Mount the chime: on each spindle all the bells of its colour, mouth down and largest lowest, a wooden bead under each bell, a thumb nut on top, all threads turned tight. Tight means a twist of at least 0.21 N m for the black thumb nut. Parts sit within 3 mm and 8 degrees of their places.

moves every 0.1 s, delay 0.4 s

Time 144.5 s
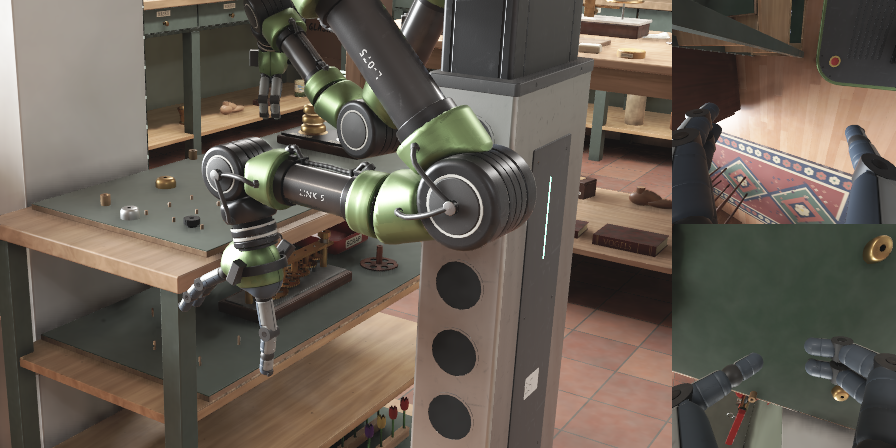C518 R466606745500600501493501400038t500472630i512527631m488527631e518593673 L467641566469592523574539445126t500575645i512426647m488426647e540575512

R448515435
R448516435
R449517436
R449518436
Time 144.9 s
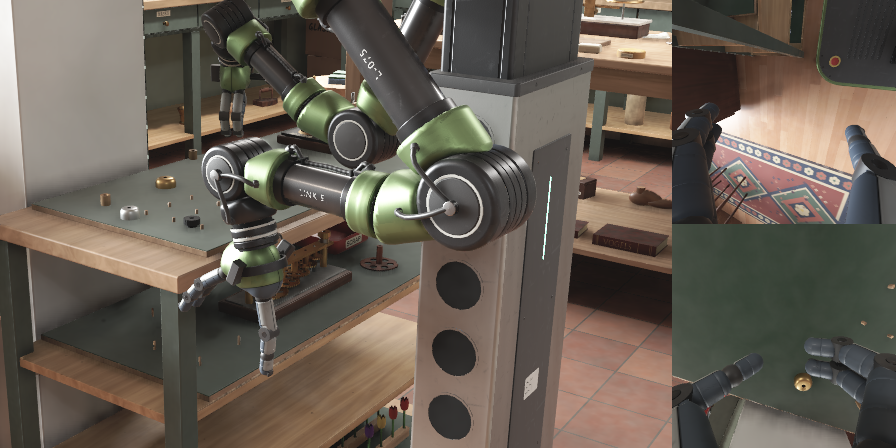C518 R450611723500600501493501400038t500472630i512527631m488527631e514594665 L467641566469592523574539445126t500575645i512426647m488426647e540575512

R450520436
R450522436
R454523441
R458523447
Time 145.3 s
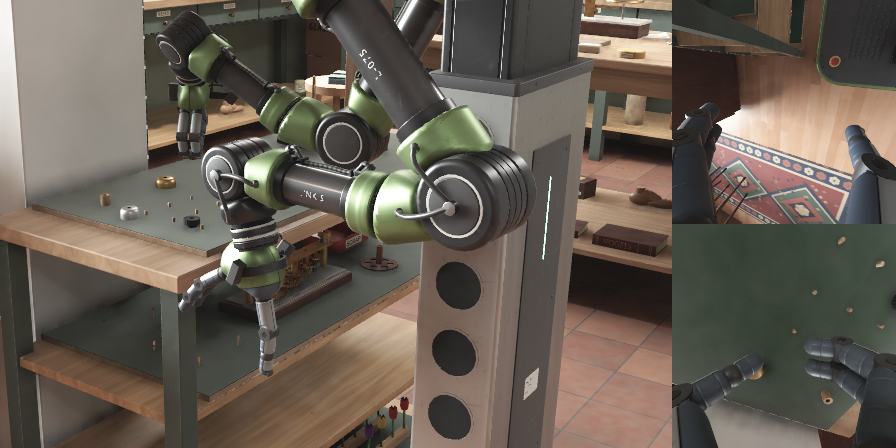C518 R433616702500600501493501400038t500472630i512527631m488527631e507593658 L467641566469592523574539445126t500575645i512426647m488426647e540575512

R468521458
R477517470
R488511482
R495505492
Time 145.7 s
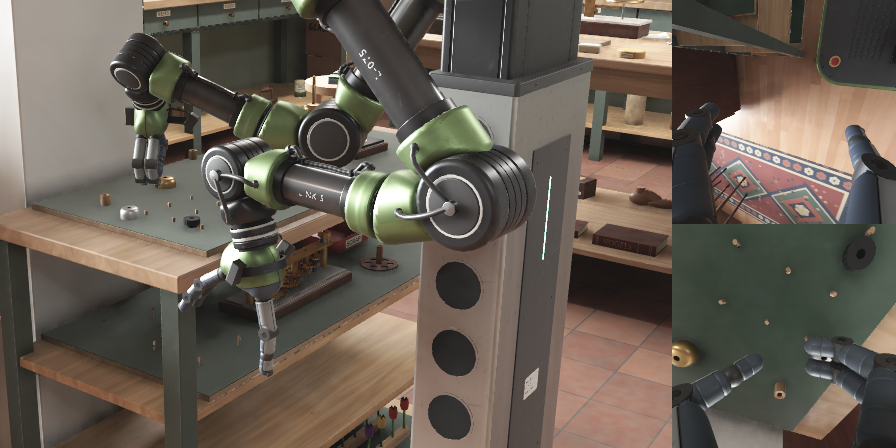C518 R418624682501600501493501400038t500472630i512527631m488527631e499590651 L466641566469592523574539445126t500575645i512426647m488426647e540575512

hold
hold
R501499500
hold
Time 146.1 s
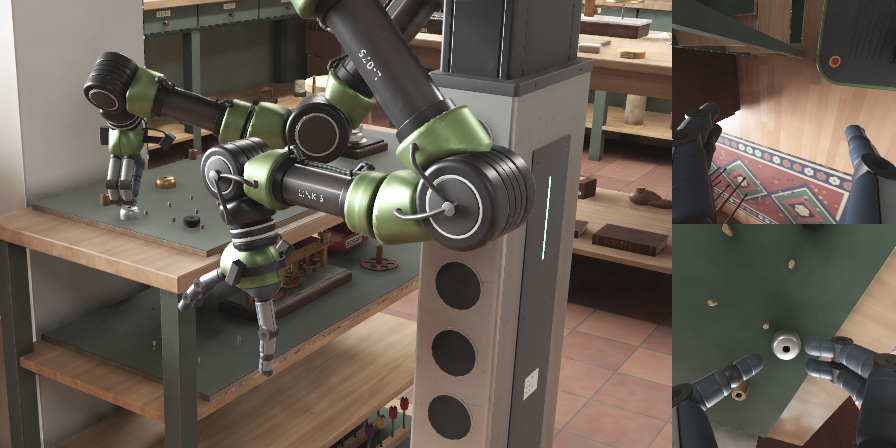C518 R412629674500600501493501400038t500472630i512527631m488527631e496588648 L466641566469592523574539445126t500575645i512426647m488426647e540575512

hold
hold
R502500501
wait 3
R502509501
R502518501501501500500
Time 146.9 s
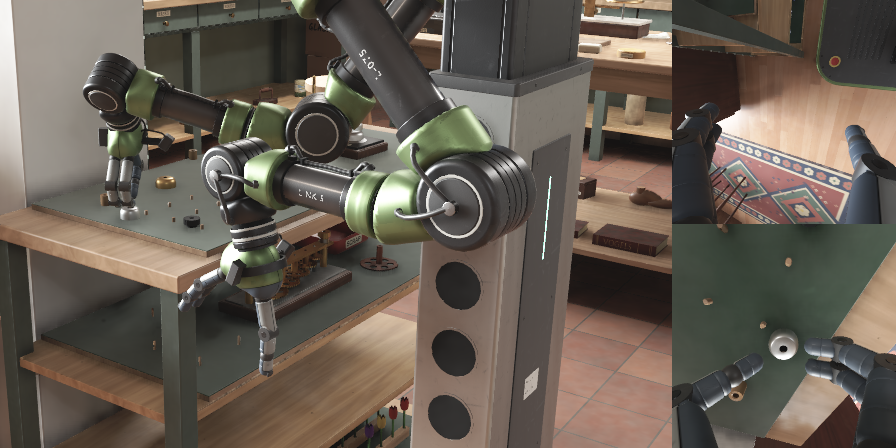C518 R412629674500600501493501400038t500472630i512527631m488527631e496588648 L467641566469592523574539445126t500575645i512426647m488426647e540575512

R502521501
R502517500
R502510500
Rt500504500i500495500m500495500
Rt500505500
